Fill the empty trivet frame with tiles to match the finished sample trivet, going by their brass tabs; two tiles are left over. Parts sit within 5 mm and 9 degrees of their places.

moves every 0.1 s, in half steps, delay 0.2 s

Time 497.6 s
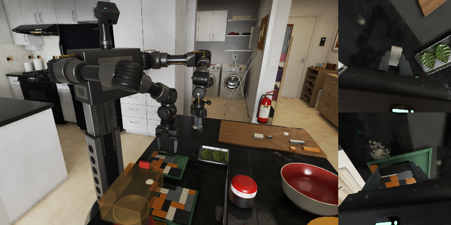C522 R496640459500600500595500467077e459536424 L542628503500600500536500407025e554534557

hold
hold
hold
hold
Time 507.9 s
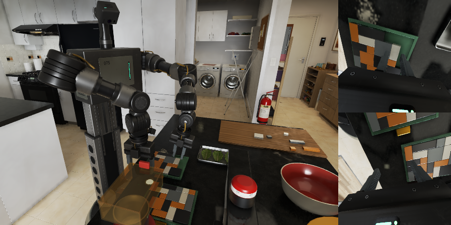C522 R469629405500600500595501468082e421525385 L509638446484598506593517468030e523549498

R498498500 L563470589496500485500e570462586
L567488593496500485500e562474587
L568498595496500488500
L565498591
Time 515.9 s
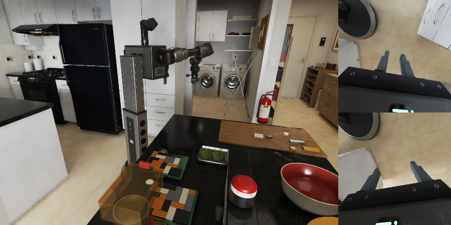C522 R576628727500600500541500591082e591525678 L503628803500600500541500591030e452533821

B564494431
B567494428
B568494429
B570494428
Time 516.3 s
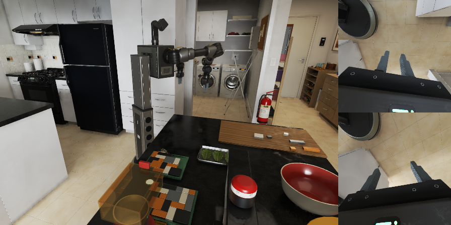C522 R605628717500600500559500581082e610525665 L549628806500600500559500581030e503533834

B571494427
B572494426
B573494425
B573494425
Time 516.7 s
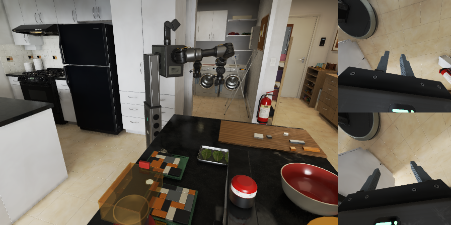C522 R634628699500600500575500566082e627525648 L600628798500600500575500566030e560533836

B574494425
R499500496 B574494424
B573494424
B573494424
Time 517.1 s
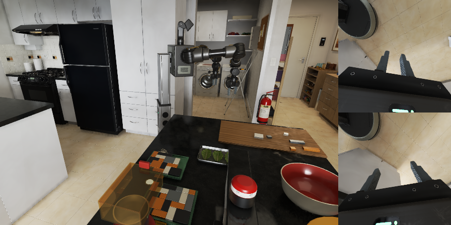C522 R659628674500600500588500547082e641525626 L649628779500600500588500547030e619533824

B573494424
B571494426
B571494426
R500500498 B569494431
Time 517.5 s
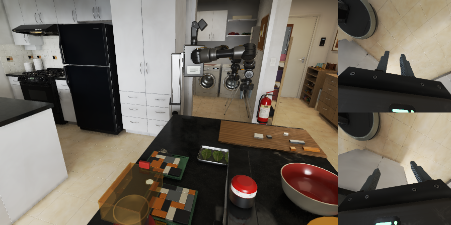C522 R676628648500600500596500528082e647525608 L686628753500600500596500528030e660533807

B568495433
B565495435
B564495436
B561496439
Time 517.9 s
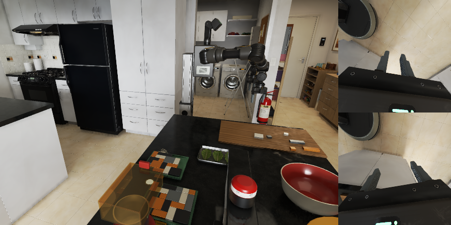C522 R689628613500600500600500504082e651525578 L724629712500600500600500504030e717533766

B559496443
B555497446
B553497449
R498498502 B550497452
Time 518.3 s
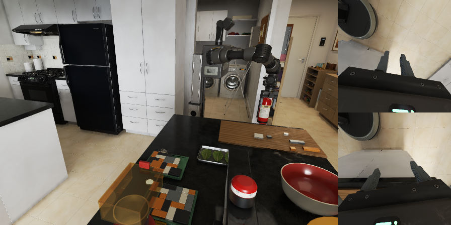C522 R692629587500600500599500487082e649525562 L744629679500600500599500487030e742533738

B547498454
L498498500 B543498460
B540499463
B537499465
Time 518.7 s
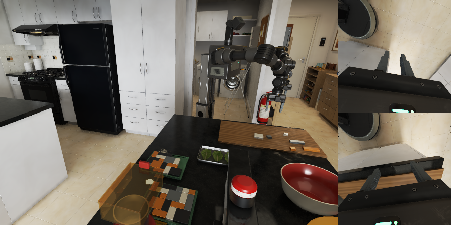C522 R691629561500600500596500471082e644525541 L758629643500600500595500470030e769533696

B533499469
L498500502 B528499473
R498498502 B525500478
B521500483
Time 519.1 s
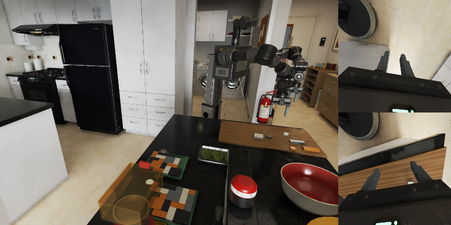C522 R689629547500600500592500461082e641525532 L763628621500600500592500461030e778533676

R503498504 L501498504 B516500485
B512500487
B508500491
L498498502 B504500494
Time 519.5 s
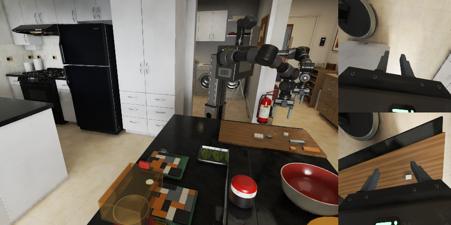C522 R688629538500600500590500456082e638526525 L766628608500600500590500456030e785533659

B502500492
B503500482
R498500500 L498500500 B506500468
R495502497 B508500455
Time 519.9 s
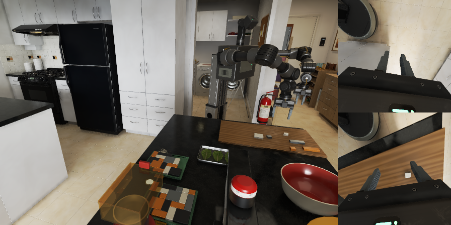C522 R687628536500600500589500455082e638526524 L766628606500600500589500455030e786533657

L497500492 B510500445
L497500492 B512499435
B514499429
R498498500 B515499425
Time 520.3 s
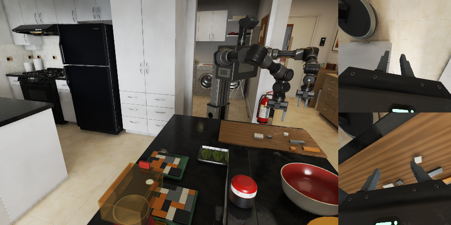C522 R667629527500600500580500441082e615526523 L756628582500600500580500440030e785533628

B515499426
B514499427
B513499431
B511499439
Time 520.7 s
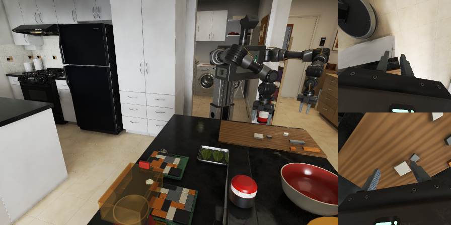C522 R638628519500600500565500424082e588526527 L738628553500600500565500424030e776533592

B510499448
R503498504 B507500461
L503500504 B504500475
L505500503
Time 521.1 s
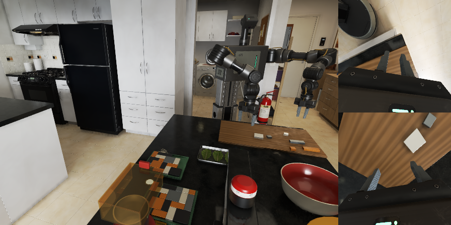C522 R619629518500600500554500416082e572526532 L723628537500600500554500416030e767533573

R505498503 L507498505
R504498501 L505498503
hold
hold
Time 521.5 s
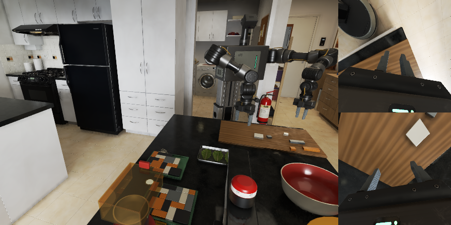C522 R616628518500600500552500414082e567526534 L720628535500600500551500414030e764533567

hold
R519502493500508500460 L471500468
R543504487500518500460 L449500443
R565508478500528500460 L454500453
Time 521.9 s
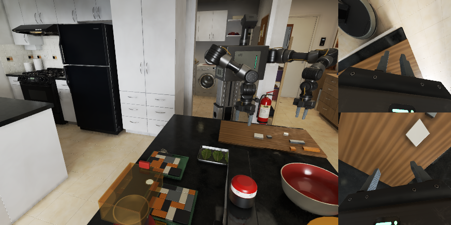C522 R616628518500600500551500414082e568526534 L720628534500600500551500414030e764533567

R579514471500534500469
R588512470500538500500
R593510473498540500500 L505500503
R593510473498540500500
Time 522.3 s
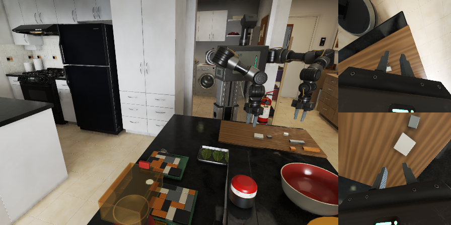C522 R632631512500600501529501404039e583530532 L712628527500600500551500414030e755534562

R587516472500538500500
R573520472500534498500
R559524477498528498500
R540522486498522500500
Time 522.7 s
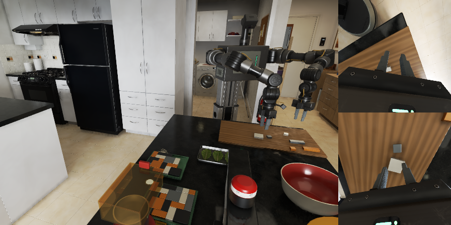C522 R648633507500600501506501400039e598535532 L713628527500600500551500414030e755534562

R523520494498514500500
R508512499
R500506500500502500500
hold
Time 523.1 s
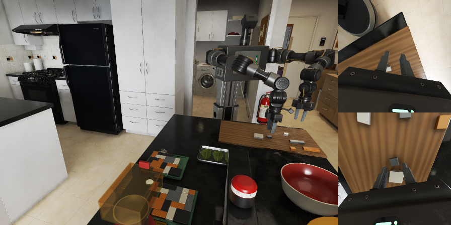C522 R656638505500600500492500400039e609541534 L713628527500600500551500414030e755534562

R500500498
hold
hold
hold
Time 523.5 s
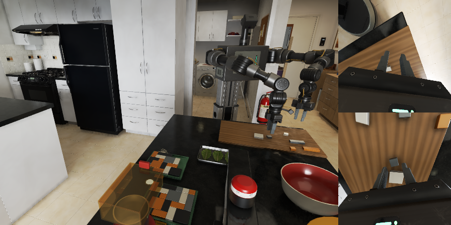C522 R655638504500600501491501400039e609541535 L713628527500600500551500414030e755534562

R500522502
R500542502
R501546504
R500534502
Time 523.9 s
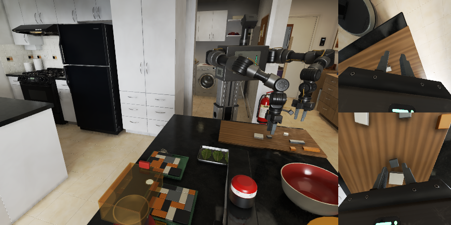C522 R655641505500600501492501400039e610542535 L713628527500600500551500414030e755534562

R500524500498500498500
R500518500
hold
R500504500
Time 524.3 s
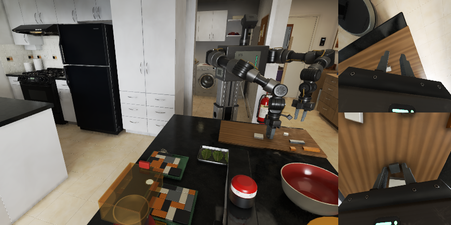C522 R656647505500600500492500400039e611548535 L713628527500600500551500414030e755534562

hold
R500502502500500500483
L500500500
hold
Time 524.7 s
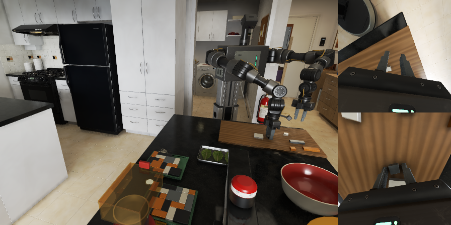C522 R655648505500600500492500400033e611549536 L713628527500600500551500414030e755534562

hold
R500486500
R498462500500500500496
R486434504 L491502495500496500508
R467414511 L476504488500488500500
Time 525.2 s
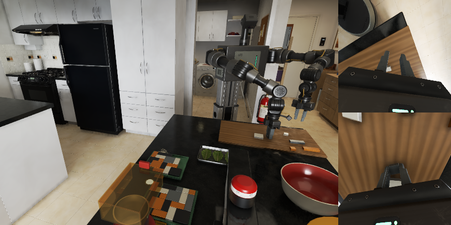C522 R656647505501600500492500400025e610546535 L713628527500600500551500414030e755534562

R440418518 L454508477500478498500
R413440526 L434512466500468498500
R394468533 L425516459500464500500
R386486534 L422518458500462500500
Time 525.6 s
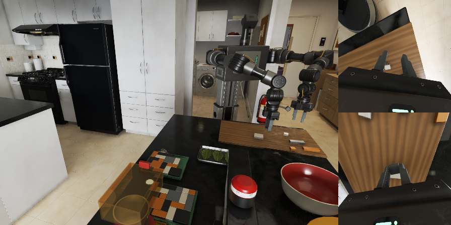C522 R650633507500600499492499400025e600537532 L709629524500600500558500419038e751535560

R392498533 L429520461498462500500
R408500531 L440524469498468500500e427522485
R429500525 L458524478498474500500
R450500518 L478524487500482500500
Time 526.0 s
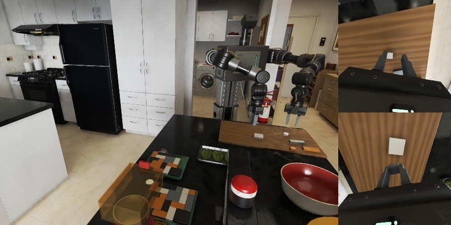C522 R626629514501600499491499400025e572532533 L692634515500600500579500439038e731542554

R471500511 L491518493500490500500
R488500504
L500502500
hold
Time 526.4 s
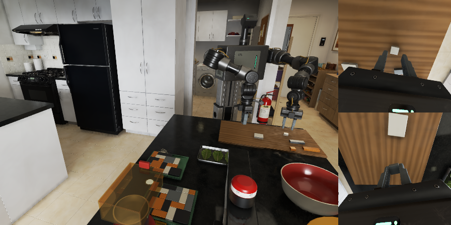C522 R617629517501600500492500400025e565532534 L687638513500600501585500448038e725545554

hold
L500522500
L498542498
L498546500
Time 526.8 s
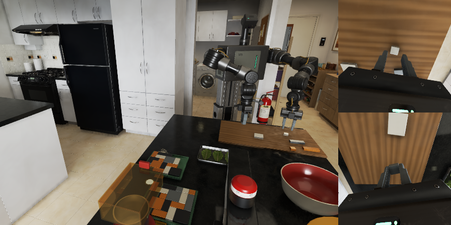C522 R617629517500600500492500400025e565532534 L687638513500600500585500448038e725545554

L500534500
L502524500
L500516500
L500508500
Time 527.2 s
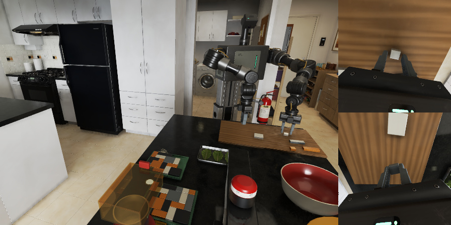C522 R617629517500600500491500400025e565532534 L687646513500600500585500448038e723550554

L500504500
hold
hold
L500500500500498500483
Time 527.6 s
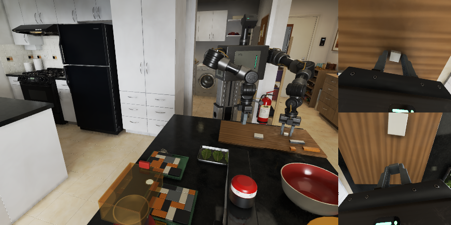C522 R617629517500600500492500400025e565532534 L687648513500600500585500448038e722552554

hold
hold
hold
L500486502
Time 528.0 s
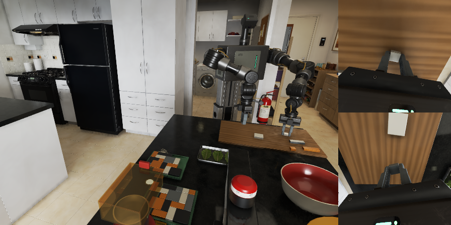C522 R617629517500600500492500400025e565532534 L687648513500600500586500448025e722552554

L502462502
L511434506
L527416518e555432503
Re504492499 L550418533e576424508
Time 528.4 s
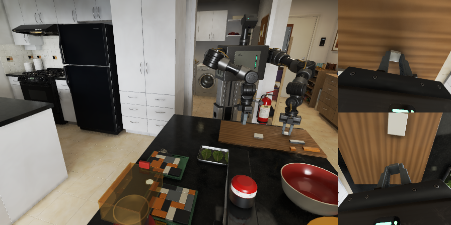C522 R617629517500600500492500400025e565532534 L687643513500600500586500448025e725548554

R500498502 L573438549e596436517
L589466561e608462530
L597488564e609480537
L593498560
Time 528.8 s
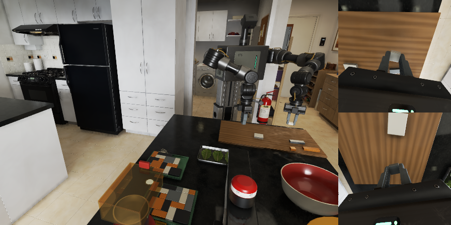C522 R617629518501600500492500400025e565531534 L698629520500600499586499448025e744535557

L579500552
L563500543
L543500532
L527500518
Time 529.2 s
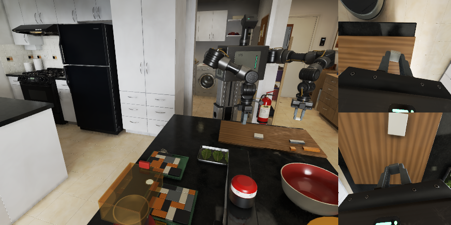C522 R617629518500600500492500400025e565531534 L714628530500600500586500448025e758534563

L511500508
hold
hold
B500500501
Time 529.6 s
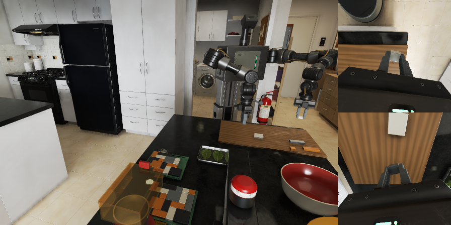C522 R617629518500600500492500400025e565531534 L720628535500600500586500448025e765534567

B498500507
B494500517
B488500529
R505496503 L505500505 B483499541
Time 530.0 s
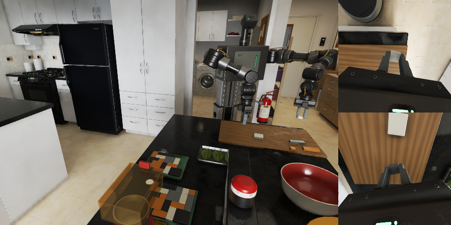C522 R618629517501600500493500400025e567531533 L721628536500600501586500449025e766534570

L505498507498500500500 B480499552
B476499561
R502498502 B473498568
B470498575
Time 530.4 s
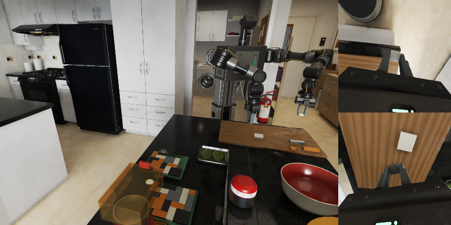C522 R632629521501600500503500400025e579531532 L733629550500600500591500459025e773534588

B470498578
L499498504 B469498579
R500500502 B468497581
B468498579
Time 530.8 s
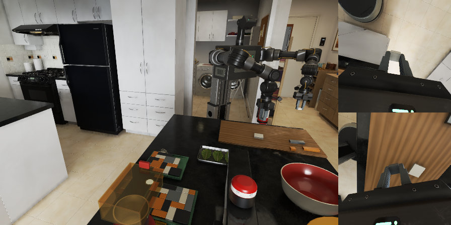C522 R660628534500600500527500404025e610531532 L751628587500600500598500482025e782534639

B470498574
B473498568
B476498562
R497500496 L499500496 B479499552
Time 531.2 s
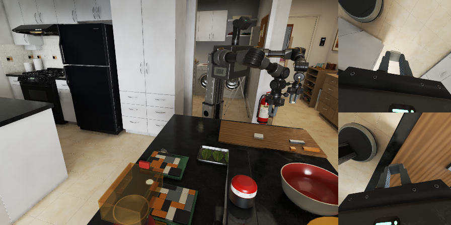C522 R684628553500600500548500412025e634531539 L760628625500600500600500504025e779534681

B482499542
L499500496 B487499531
B492499520
R497502496 B497499509
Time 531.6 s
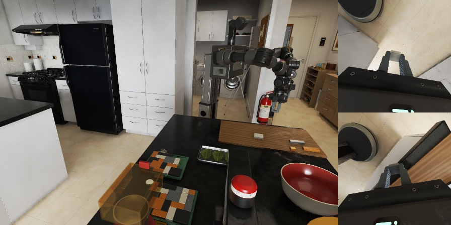C522 R695628566500600500559500420025e645531545 L761628648500600500598500518025e773534701

L501502494 B497499504
B493499507
B487499513
B482499518
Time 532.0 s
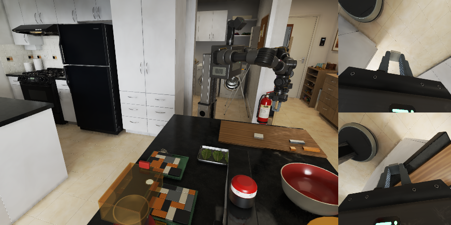C522 R698629570501600500562500422025e649531547 L761628654500600500598500521025e771534708

B477499523
L497496507 B472499528
B467499532
R500500500 B462498536
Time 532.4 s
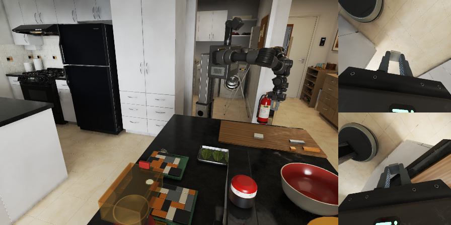C522 R698628581500600500568500426025e652531555 L756628668500600500596500528025e760534726

L498500500 B457498543
B453498547
B449498551
B445497556
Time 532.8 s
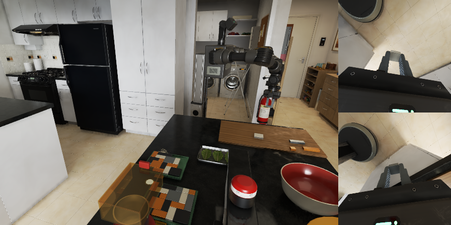C522 R698629596500600500575500434025e654531565 L746629689500600500593500538025e746534745

L498498500 B441497561
R498498500 B439496563
B435496567
B433495570
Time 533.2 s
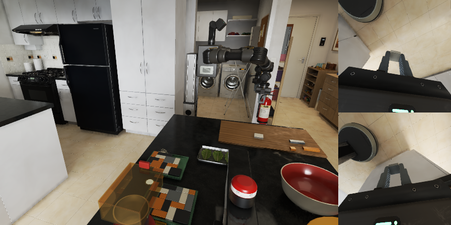C522 R693629622500600500584500447025e654531583 L725629722500600500585500552025e717534776

R498498500 B430495572
B429495573
B427495574
B425494578
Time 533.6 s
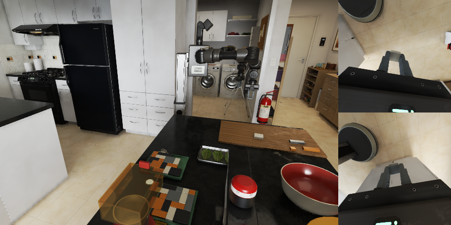C522 R682629652500600500594500465025e652531607 L692629757500600500573500569025e672534808

L498498498 B424494579
B424494578
B424494577
B423494578
